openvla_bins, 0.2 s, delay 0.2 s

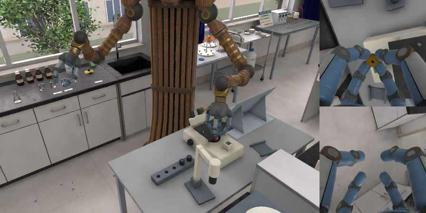R -557 -138 1402, -34 93 -15, -91 -29 30, 50, tips 0 -35 179, 35 0 179, 0 35 179, -35 0 179. L 318 144 1380, -2 95 32, -90 -16 40, 19, tips 0 20 179, 20 1 178, 1 -19 179, -19 -1 179. Base. Camera 1073, -2 -85 -52

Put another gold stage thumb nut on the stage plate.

128 128 128 128 128 128 65 128 128 128 128 128 128 128 128 128 128 128 128 116 117 143 141 75 101 6 128 128 128 128 128 128 128 128 128 128 128 128 128 128 128
